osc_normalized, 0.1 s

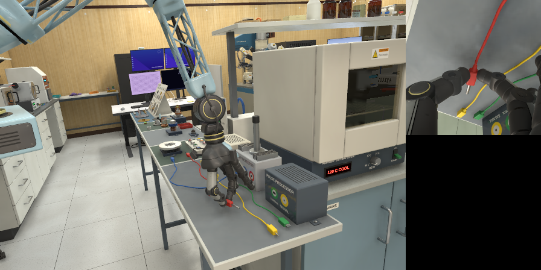R 596 -267 896, 2 -15 -99, 98 21 -1, 8, tips 0 -17 175, 30 101 174, 0 15 177, -30 104 173. Camera 99 -828 1308, 59 76 -27, 78 -62 -8

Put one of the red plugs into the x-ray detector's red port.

[0.008, 0.010, 0.050, 0.003, -0.006, 0.101, 1.00, 0.000, 0.000, 0.000, 0.000, 0.010, -0.003, 0.000, 0.000, 0.000, 0.000, 0.000, 0.000]
